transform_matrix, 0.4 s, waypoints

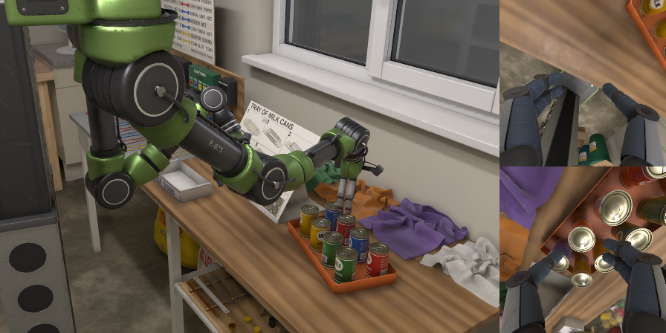R 697 92 944, -1 0 -100, -68 -74 1, 59, tips 0 -39 145, 12 37 147, -12 37 147. L 403 218 992, 0 0 -100, 57 -82 0, 59, tips 0 39 145, 12 -37 146, -12 -37 146. Base. Camera -39 -1016 1638, 34 85 -41, 93 -36 1
right matrix: 0.737 -0.676 -0.005 0.697 -0.676 -0.737 -0.002 0.092 -0.002 0.005 -1.000 0.944; gripper: 0.059; thumb: 0.000 -0.039 0.145; index: 0.012 0.037 0.147; middle: -0.012 0.037 0.147
left matrix: 0.824 0.566 0.001 0.403 0.566 -0.824 -0.001 0.218 0.000 0.002 -1.000 0.992; gripper: 0.059; thumb: 0.000 0.039 0.145; index: 0.012 -0.037 0.146; middle: -0.012 -0.037 0.146
base: 0.000 0.000 0.000

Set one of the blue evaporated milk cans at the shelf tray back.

right matrix: 0.782 -0.623 -0.002 0.701 -0.623 -0.782 0.004 0.093 -0.004 -0.002 -1.000 0.889; thumb: 0.000 -0.040 0.145; index: 0.012 0.038 0.146; middle: -0.012 0.038 0.147
left matrix: 0.824 0.566 0.001 0.403 0.566 -0.824 0.000 0.218 0.001 0.001 -1.000 0.992; index: 0.012 -0.038 0.146
